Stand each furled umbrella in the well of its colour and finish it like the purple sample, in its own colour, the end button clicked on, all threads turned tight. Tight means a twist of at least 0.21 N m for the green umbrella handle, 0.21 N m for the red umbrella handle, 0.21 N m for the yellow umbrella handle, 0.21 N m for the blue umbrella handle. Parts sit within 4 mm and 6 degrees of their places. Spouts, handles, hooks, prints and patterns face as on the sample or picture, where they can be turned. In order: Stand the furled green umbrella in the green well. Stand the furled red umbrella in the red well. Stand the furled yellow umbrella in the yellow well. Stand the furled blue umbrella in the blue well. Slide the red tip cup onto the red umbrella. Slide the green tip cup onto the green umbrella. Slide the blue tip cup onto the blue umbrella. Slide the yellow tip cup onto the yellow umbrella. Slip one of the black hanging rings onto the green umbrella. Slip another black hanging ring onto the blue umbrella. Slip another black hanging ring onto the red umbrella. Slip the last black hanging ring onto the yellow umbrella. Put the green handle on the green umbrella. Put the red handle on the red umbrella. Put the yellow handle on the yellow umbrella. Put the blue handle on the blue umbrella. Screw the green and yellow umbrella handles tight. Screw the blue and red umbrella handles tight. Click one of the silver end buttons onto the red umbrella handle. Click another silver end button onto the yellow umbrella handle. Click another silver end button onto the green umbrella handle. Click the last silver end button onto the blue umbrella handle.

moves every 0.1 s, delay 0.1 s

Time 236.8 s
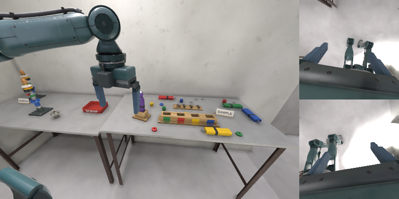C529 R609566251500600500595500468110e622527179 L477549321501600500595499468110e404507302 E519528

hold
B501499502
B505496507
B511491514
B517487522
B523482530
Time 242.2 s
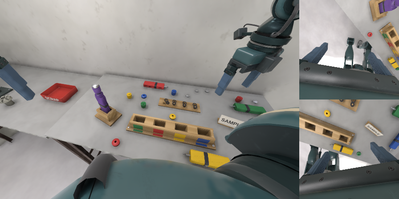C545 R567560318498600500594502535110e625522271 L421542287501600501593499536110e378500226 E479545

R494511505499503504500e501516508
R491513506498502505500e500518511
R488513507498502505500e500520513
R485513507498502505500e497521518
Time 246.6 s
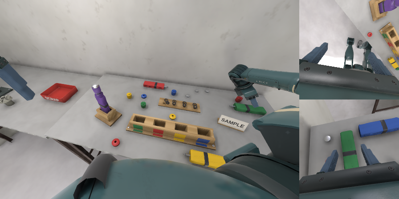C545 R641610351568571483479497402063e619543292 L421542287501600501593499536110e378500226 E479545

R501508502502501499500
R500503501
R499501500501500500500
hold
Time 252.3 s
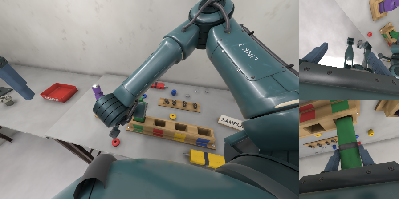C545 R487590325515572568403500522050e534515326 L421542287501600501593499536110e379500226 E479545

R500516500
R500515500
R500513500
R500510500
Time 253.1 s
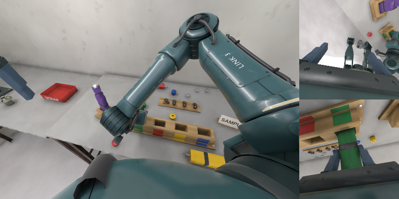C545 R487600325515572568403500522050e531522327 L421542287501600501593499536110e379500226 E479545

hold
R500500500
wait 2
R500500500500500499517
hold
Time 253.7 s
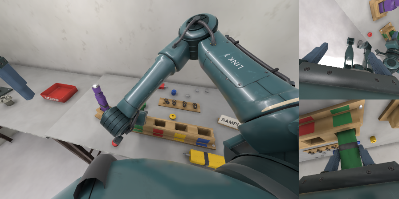C545 R487601325515572568402500522050e531523327 L421542287501600501593499536110e379500226 E479545

hold
hold
hold
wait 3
R500497498
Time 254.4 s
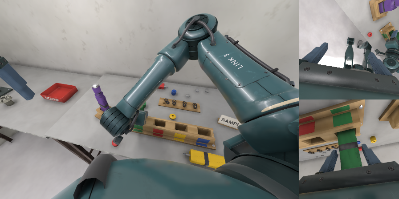C545 R487601325516572568403501522067e530523327 L421542287501600501593499536110e379500226 E479545

R499492494e496493497
R497484489500501501500
R495475484500502503500
R499473492499503506508
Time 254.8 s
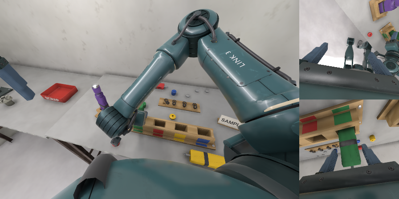C545 R486596322516572567403500523067e530520326 L421542287501600501593499536110e378500226 E479545

R506478513498506510500
R512486536496510516500
R516494551495513522500
R518500558493516525500e574511504
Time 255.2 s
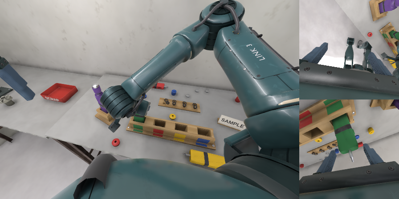C545 R489588329510577563407484534075e541516327 L421542287501600501593499536110e378500226 E479545

R519505559492518527500e571518499
R518507558490520528500e562520494
R518509557489521528500
R517511555487522527500
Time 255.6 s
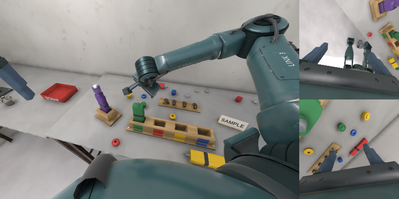C545 R496590354494585552432458560075e570523327 L421542287501600501593499536110e378500226 E479545

R516513555486522527500
R516514556484523526500
R516515555483523525500
R516518554483522523500
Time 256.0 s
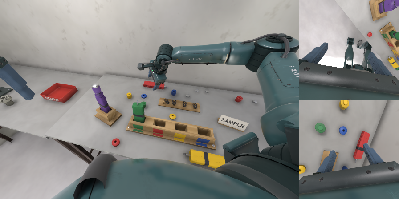C545 R503595377476589538473456586075e583532324 L421542287501600501593499536110e378500226 E479545

R516521553483521521500
R514525550483518518500
R511528544485516515500
R508529534488512512500
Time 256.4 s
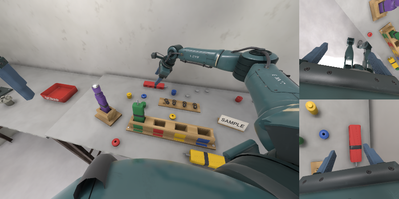C545 R510605399460588525510477597075e580542326 L421542287501600501593499536110e378500226 E479545

R504524520491508508500
R501519509494505505500
R498511503
R499506501499501501500
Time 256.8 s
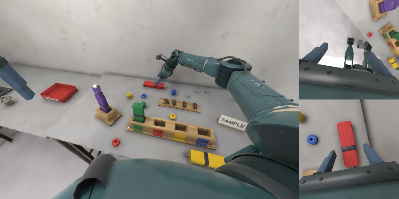C545 R513614407454586520523490597075e569551329 L421542287501600501593499536110e379500226 E479545

R499502500
hold
hold
hold
R500506500
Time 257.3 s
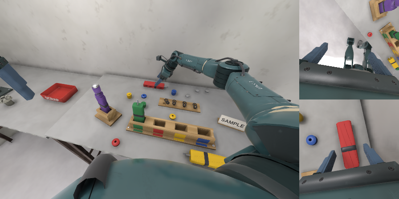C545 R512615407453586520523490597075e568552329 L421542287501600501593499536110e379500226 E479545

R500513499501500500500
R500519499
R501520500
R500518500
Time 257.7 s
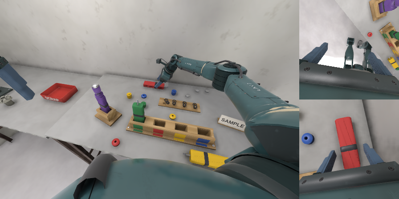C545 R512620407453586521523489597075e568554328 L421542287501600501593499536110e378500226 E479545

R499513500
hold
R500502500
hold
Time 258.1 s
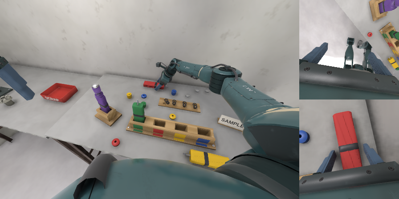C545 R512625407453586521523489597075e566557328 L421542287501600501593499536110e378500226 E479545

R500500500500501499460
R500500500500501499460
R500499500500500500460
R500500500500500500460
R500500500500500500460
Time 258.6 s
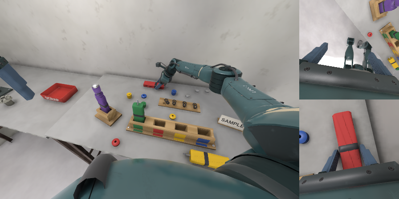C545 R512625407454586521524489597052e566557328 L421542287501600501593499536110e378500226 E479545

R500500500500500500490
R500496500500500500490
R500489500500500500490
R500474500
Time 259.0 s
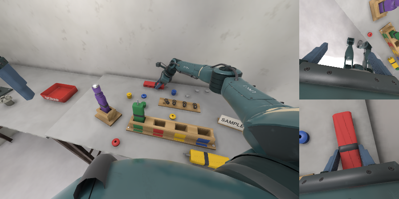C545 R512625406454586521524489597051e566557328 L421542287501600501593499536110e379500226 E479545

R500458500
R500448500
R500448500
R500459499
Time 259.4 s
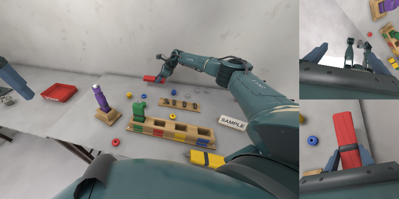C545 R512610407454586521524489596051e570549328 L421542287501600501593499536110e378500226 E479545

R500474500
R500488500e502491499
hold
R500498500
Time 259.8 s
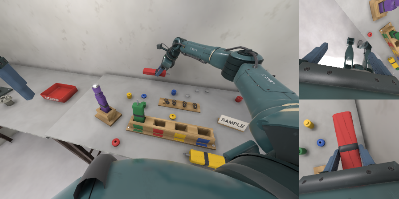C545 R512598407454586521524489597051e572543329 L421542287501600501593499536110e378500226 E479545

hold
hold
B499500497
B497501487
B495502473
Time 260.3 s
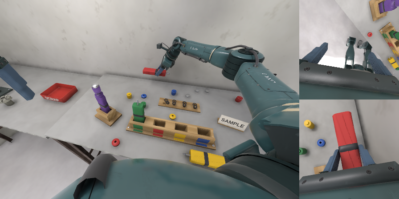C545 R512597407454586521524489597051e572542328 L421542287501600501593499536110e379500226 E479545

B492503459
B489504447
B487505437
B486506429
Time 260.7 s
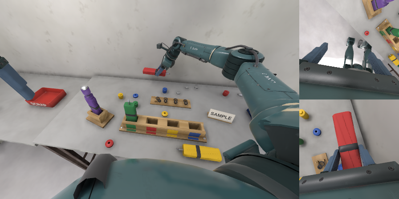C545 R512598407454586521524489597051e572542328 L421542287501600501593499536110e379500226 E479545

B485506424
B485507422
B485507422
B486506426
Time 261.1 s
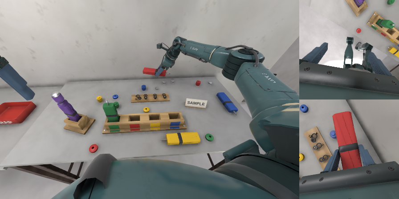C545 R512598407454586521524489597051e572542328 L421542287501600501593499536110e378500226 E479545

B486505431
B488504441
B491504452
B493503464
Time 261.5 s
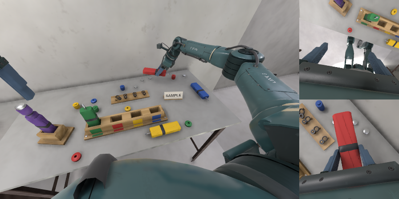C545 R512598407454586521524489597051e572543329 L421542287501600501593499536110e378500226 E479545

B496502479
hold
hold
hold
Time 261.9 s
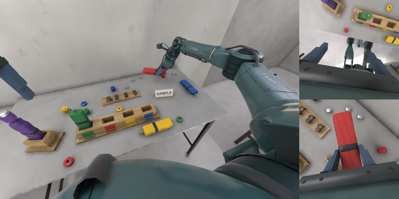C545 R512597407454586521524489597051e572543329 L421542287501600501593499536110e378500226 E479545

hold
hold
E505500
E524500
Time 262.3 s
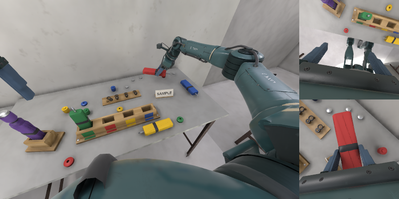C545 R512597407454586521524489597051e572543329 L421542287501600501593499536110e378500226 E479545

E552500
E575500
E579500
E559500
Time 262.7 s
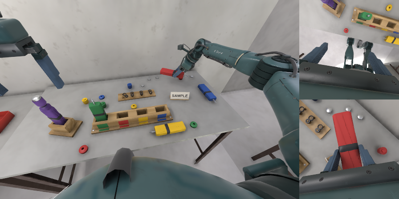C545 R548597400459586530543489590051e591543311 L435542302501600501599499516110e380500251 E491545

hold
hold
hold
hold
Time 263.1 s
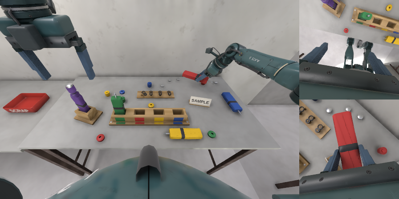C545 R575597390465586536557489582051e603543296 L447542311501600500600499500110e385500269 E500545

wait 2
R499498499501499500500
R496496498501498499500
R490492494504496497500
R480490488507492495500
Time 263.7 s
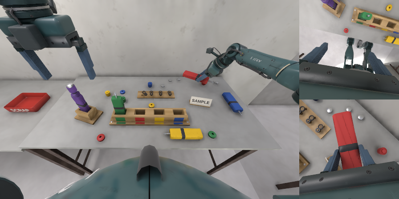C545 R575597390465586536556488582051e604542295 L447542311501600500600499500110e385500269 E500545

R468488480512486491500
R457487475516480486500
R451487471518476482500
R449488470520473480500
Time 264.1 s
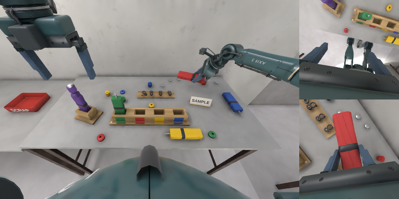C545 R562592382469584544537468587051e610538290 L447542311501600500600499500110e385500269 E500545

R450489470521472477500
R451490471521472475500
R451490471521472473500
R452491472520473472500e482485514
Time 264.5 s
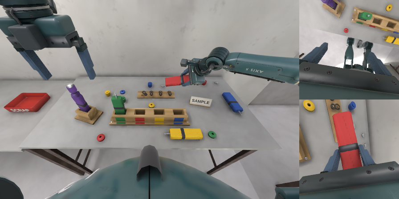C545 R541588370475578557488439578051e611533289 L447542311501600500600499500110e385500269 E500545

R451491472520473470500
R451491472519474468500
R452491471518476468500
R451492471518477467500e448478525
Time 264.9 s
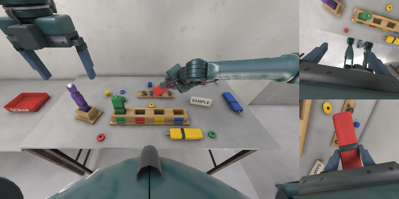C545 R522584358482569570436438545051e601527296 L447542311501600500600499500110e386500269 E500545

R450493470516479468500e437476523
R449493469515481468500e429477519
R450496469513484470500e426483513
R452499470511487473500e424487506
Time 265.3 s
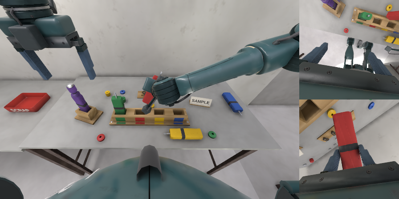C545 R501582345488558581405470508051e577518306 L447542311501600500600499500110e385500269 E500545

R464504478508491481500
R481507488505495489500
R494510496502497495500
R498509499
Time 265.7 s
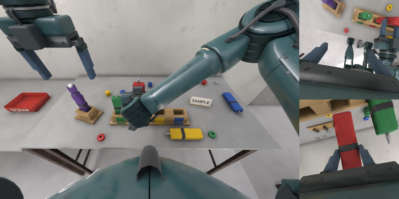C545 R487583336492550586400498492051e553515307 L447542311501600500600499500110e386500269 E500545

R499506500
hold
hold
hold
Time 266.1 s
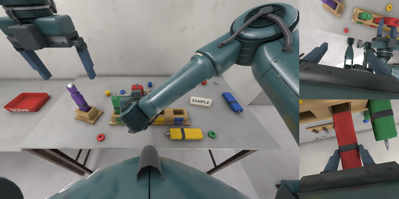C545 R486585336492550586400500491051e551517308 L447542311501600500600499500110e385500269 E500545

R501501499499500500500
R501504499
R501507499499499500500
R500509499
R500511500
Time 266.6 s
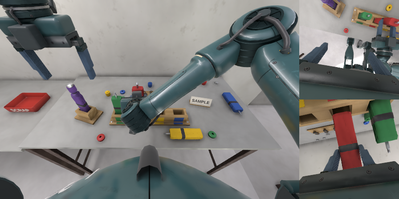C545 R487587336491551585401500490051e552518308 L447542311501600500600499500110e385500269 E500545

R500513500
R500514500
R500515500e493508501
R500515500
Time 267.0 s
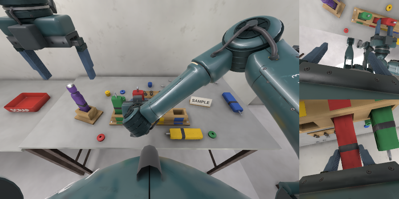C545 R486593336491551585401500490051e551522309 L447542311501600500600499500110e385500269 E500545

R500514499
R500512499
R500510500
R500507500
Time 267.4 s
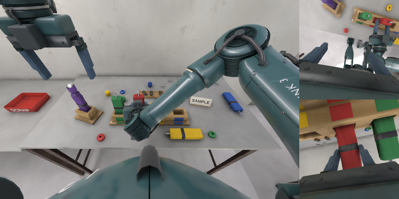C545 R486599335491551585401500490051e549525310 L447542311501600500600499500110e385500269 E500545

R500505500
R500503500
hold
hold
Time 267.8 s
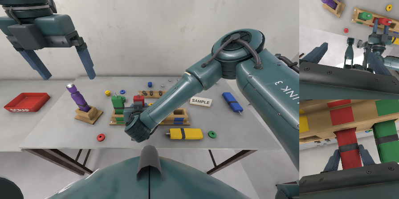C545 R486601335491551585401500490051e548527310 L447542311501600500600499500110e385500269 E500545

R500500500
hold
hold
R500500500500500500516
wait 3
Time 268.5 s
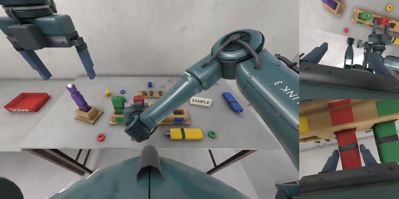C545 R486601336491551585401500490061e548527310 L447542311501600500600499500110e385500269 E500545

hold
hold
hold
hold
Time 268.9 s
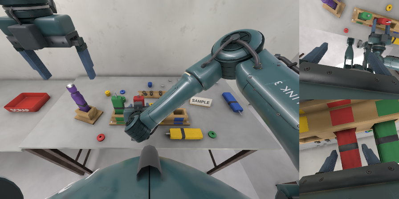C545 R486601336491551585401500490067e548527310 L447542311501600500600499500110e385500269 E500545

R500498497 L501500500500500500464
R501494492 L503501500
R501488486500500499500 L509504500500502499500
R502482480500499498500e498484497 L518508500500505497500
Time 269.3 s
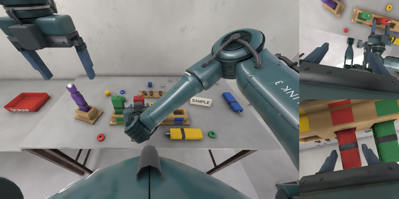C545 R487600334491552585401500490067e548527310 L448542311501600500600499500101e386500269 E500545

R510482481500497494508 L532514501500510495500
R525488491500494489500 L548521501501516492500
R542495502500491483500 L558526502502521490500e521501527
R554499509500487478500 L561529501503524488500e523504529
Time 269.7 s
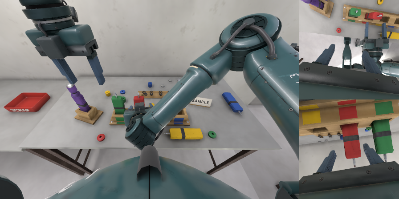C545 R494593328492552585402511483075e554517308 L464549311509600500598491482074e393500279 E500545

R559501511500485474500 L560530501505525487500e522510530
R559503513499483471500 L558530501506526486500e522515530
R559504513499482469500e546479482 L557531501507527486500e522519530
R559503513499481469500e556491481 L557532501509527486500e524522529
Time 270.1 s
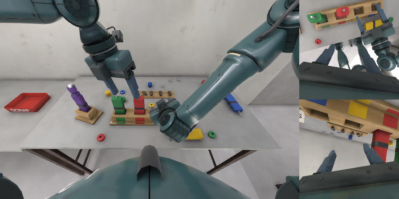C545 R518594333492556583420546462075e571505302 L488562312527596500582477448074e402505291 E500545

R557504513499481468500e569506479 L556534501511527485500e524525527
R556504513499480467500e580521472 L553535502512526485500e524527526
R554505513498479468500e581530463 L550536502512525486500e525530523
R556505514498478467500e575531453 L550539502513524486500
